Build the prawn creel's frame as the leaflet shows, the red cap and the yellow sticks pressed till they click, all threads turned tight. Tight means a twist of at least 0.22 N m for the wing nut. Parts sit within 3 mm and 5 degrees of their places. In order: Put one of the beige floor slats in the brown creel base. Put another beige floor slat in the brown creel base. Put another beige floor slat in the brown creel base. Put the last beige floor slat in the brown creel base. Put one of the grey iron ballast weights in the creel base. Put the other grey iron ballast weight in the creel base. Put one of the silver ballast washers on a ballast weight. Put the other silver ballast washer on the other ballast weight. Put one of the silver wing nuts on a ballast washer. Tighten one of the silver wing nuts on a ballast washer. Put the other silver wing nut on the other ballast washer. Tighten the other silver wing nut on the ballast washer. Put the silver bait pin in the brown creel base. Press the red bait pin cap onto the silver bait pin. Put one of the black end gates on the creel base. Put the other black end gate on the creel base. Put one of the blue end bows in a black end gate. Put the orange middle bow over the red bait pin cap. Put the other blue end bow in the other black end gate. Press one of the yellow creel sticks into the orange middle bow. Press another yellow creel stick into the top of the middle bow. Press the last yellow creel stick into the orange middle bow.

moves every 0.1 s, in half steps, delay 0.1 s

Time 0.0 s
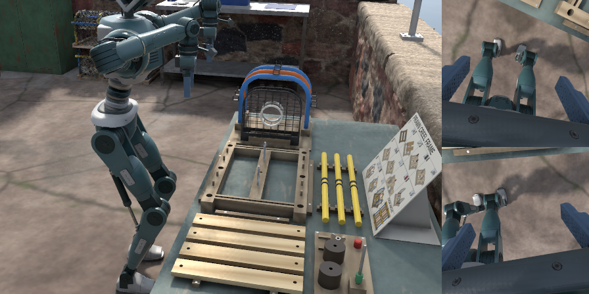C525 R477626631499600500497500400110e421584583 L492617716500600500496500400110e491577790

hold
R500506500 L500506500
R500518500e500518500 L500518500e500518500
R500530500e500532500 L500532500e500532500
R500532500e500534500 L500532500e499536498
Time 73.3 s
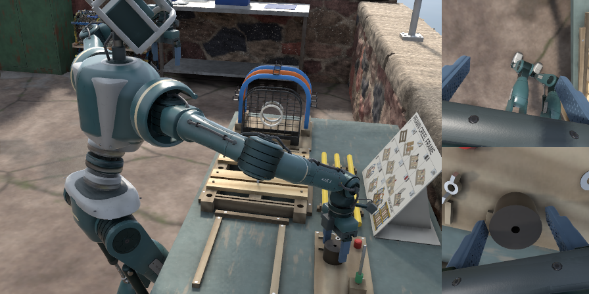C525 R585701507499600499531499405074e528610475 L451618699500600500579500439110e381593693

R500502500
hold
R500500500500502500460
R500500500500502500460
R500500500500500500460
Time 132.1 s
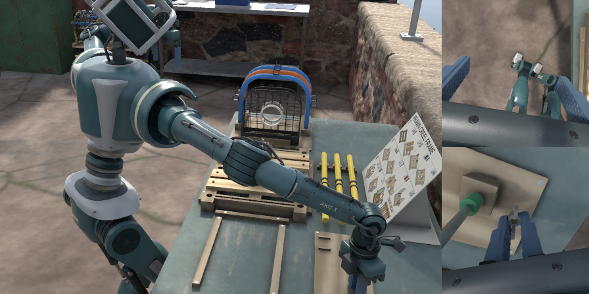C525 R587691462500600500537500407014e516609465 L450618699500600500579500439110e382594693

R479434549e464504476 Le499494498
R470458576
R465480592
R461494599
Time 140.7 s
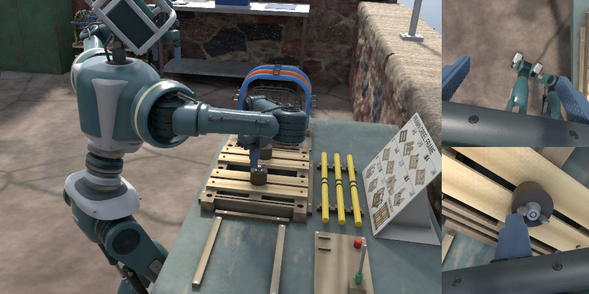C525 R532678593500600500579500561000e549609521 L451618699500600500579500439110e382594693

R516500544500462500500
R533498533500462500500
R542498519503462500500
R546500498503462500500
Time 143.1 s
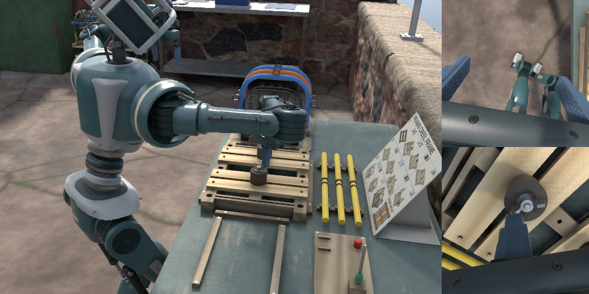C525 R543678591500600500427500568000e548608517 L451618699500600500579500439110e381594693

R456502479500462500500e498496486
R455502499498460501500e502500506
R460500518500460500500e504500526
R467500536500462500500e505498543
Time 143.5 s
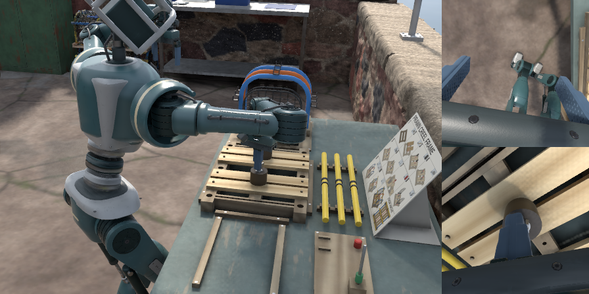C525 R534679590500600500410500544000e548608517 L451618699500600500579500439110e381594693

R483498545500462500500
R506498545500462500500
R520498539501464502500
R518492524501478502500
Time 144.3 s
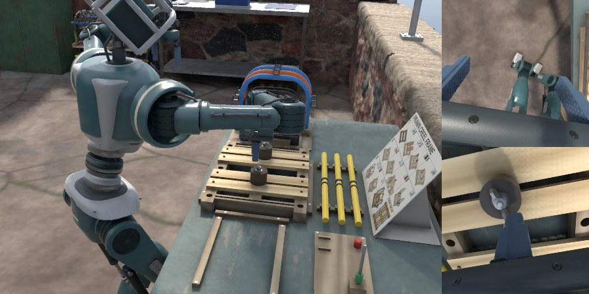C525 R535676599500600500401500514000e549607527 L451618699500600500579500439110e381594693

hold
R502490496500500500510
R504482489500500500522
R510486481
R512496474500500500518
R512500477
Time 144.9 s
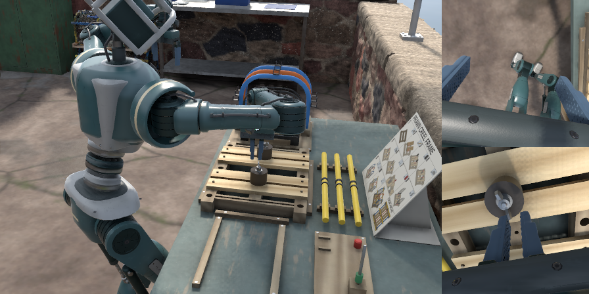C525 R536674597500600500401500514024e549606523 L450618699500600500579500439110e381594693

R508502485
hold
R500500497
hold
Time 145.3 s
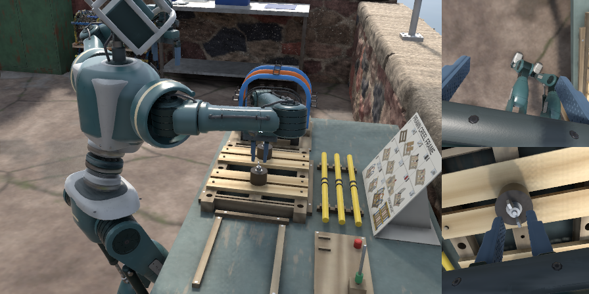C525 R538674594500600500401500514028e549606520 L450618699500600500579500439110e381594693

hold
R501508502
R504518502
R503528500
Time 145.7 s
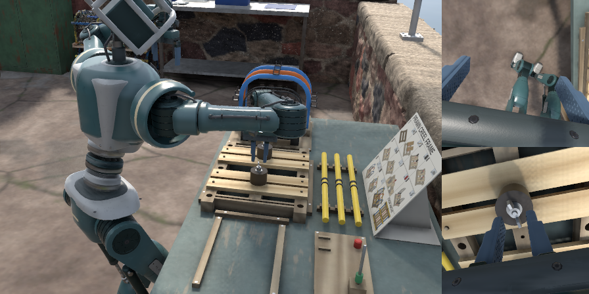C525 R538675594500600500401500514028e549607521 L450618699500600500579500439110e381594693

R500532500
R500526500
R500516500
R500508500
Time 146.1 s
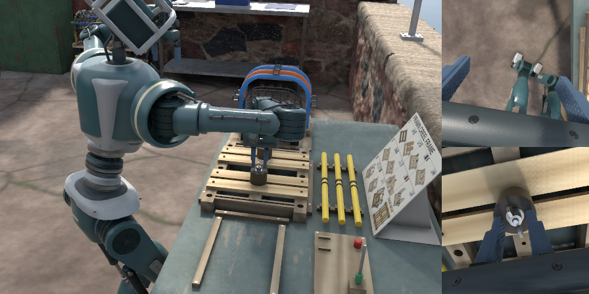C525 R538681594500600500401500514028e549609521 L450618699500600500579500439110e381594693

hold
hold
R500500500499500498472
Re501492504
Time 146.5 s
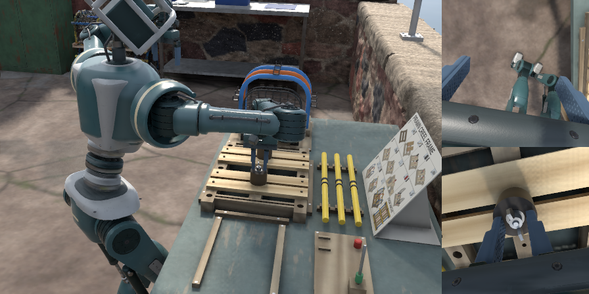C525 R538681594500600500401500514027e549609521 L450618699500600500579500439110e381594693

R500500500500500500500
hold
R501500502500504500500
R501500502500524500500
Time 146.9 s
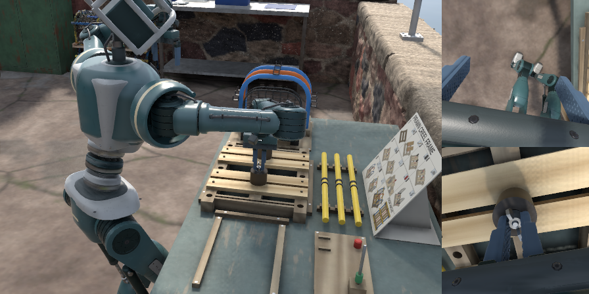C525 R538681594500600499401500515014e549608522 L450618699500600500579500439110e381594693

R501500502500548500500
R501500502500576500500
R501500502500596500500e500502497
R501500502502604499500
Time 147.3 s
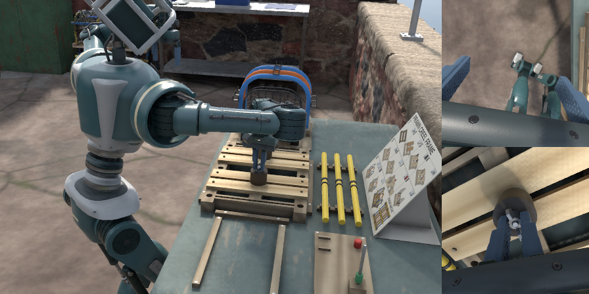C525 R538681594500600499416500554014e549609522 L450618699500600500579500439110e381594693

R500500500502604499500
R500500500500606500500e500500497
R500500500500604500500
R500500500500606500500
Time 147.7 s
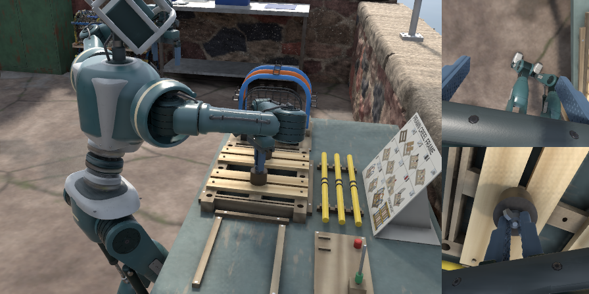C525 R538682594500600499478501598014e549610521 L451618699500600500579500439110e381593693

R498498501500606500500
R498498501500606500500e500502500
R498498501500602500500
R500498503500586500500
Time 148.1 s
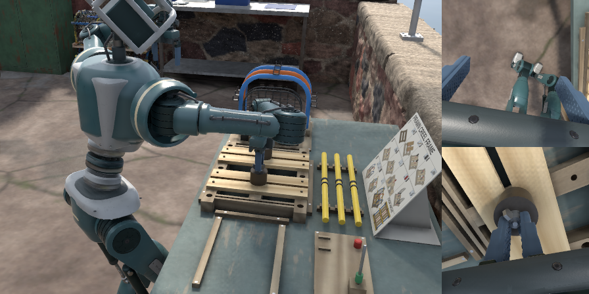C525 R538682594500600499552501585014e549611521 L451618699500600500579500439110e381593693

R500498503500566500500e501496502
R501498502502538499500
R501498502502516499500
hold
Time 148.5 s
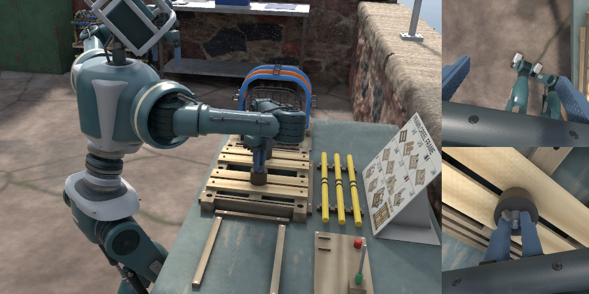C525 R538682594500600499580501560014e549611521 L451618699500600500579500439110e382594693

hold
R501498502500502500518
hold
R500500500500502500500
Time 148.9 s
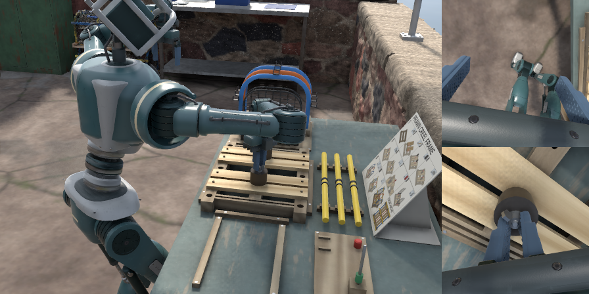C525 R538681594500600499581501559024e549610521 L451618699500600500579500439110e382594693

hold
R499500498
R499490498
R500474500
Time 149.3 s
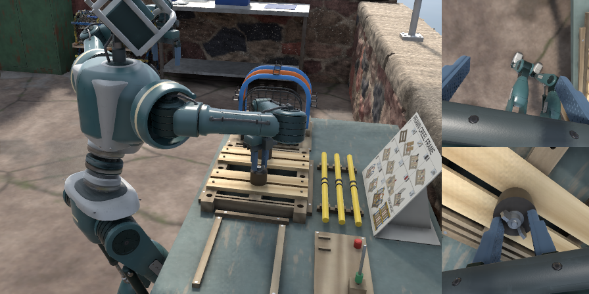C525 R538681594500600499581501558032e549610521 L450618699500600500579500439110e382594693

R502450496
R504436489
R514442470
R523460447
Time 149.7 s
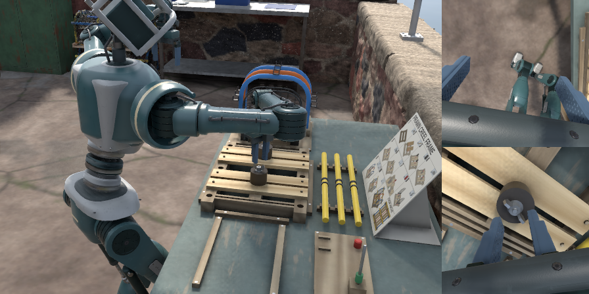C525 R539670592500600499581500558032e548606517 L450618699500600500579500439110e382594693

R535478423
R540492411500500500497
R543496406e467498405
R543496406e462498412
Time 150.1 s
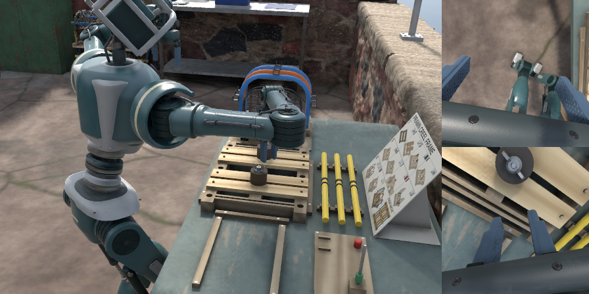C525 R546666575500600500581500558029e543606498 L451618699500600500579500439110e382594693

R543496406e458502420
R543498406
R543498406
R542498404
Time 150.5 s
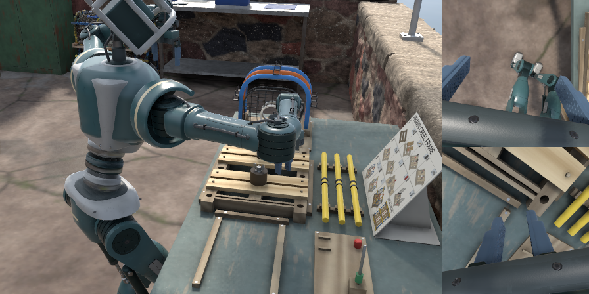C525 R556665555500600500581500558029e533607481 L450618699500600500579500439110e381594693

R542496404
R545496404
R543496406
R543496406500500500497
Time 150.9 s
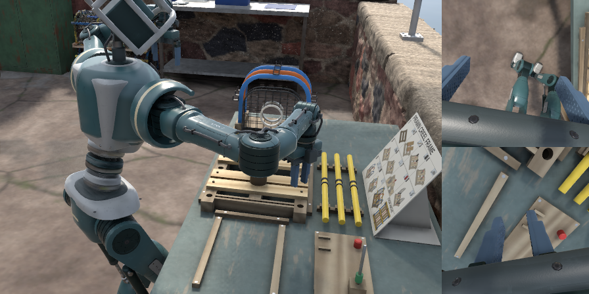C525 R565664534500600500581500558029e523608470 L450618699500600500579500439110e381594693

R543496406
R543496406
R543496406
R543496406
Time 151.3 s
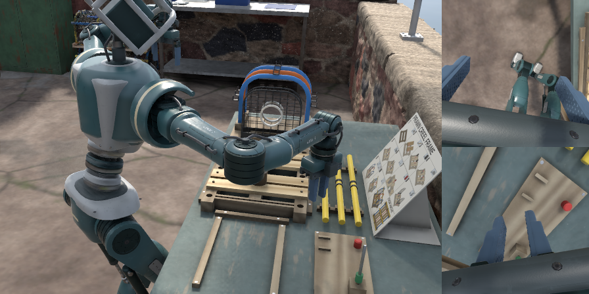C525 R574663514499600500581501558026e516608465 L450618699500600500579500439110e381594693

R543496406499500498500e486506493
R543496406e492506496
R543496408e498502501
R540498411e504498505
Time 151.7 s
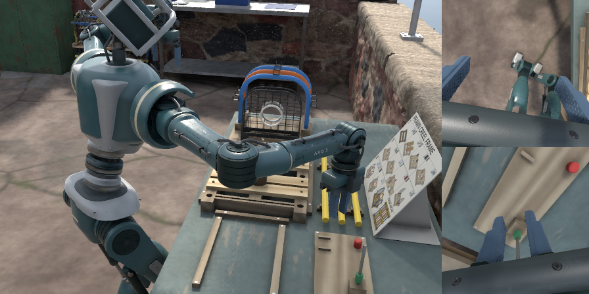C525 R584662494500600500581500558026e515609464 L450618699500600500579500439110e382594693

R536498419e509498508
R532498433e512498508
R525500450e511498509
R517504465e509500508
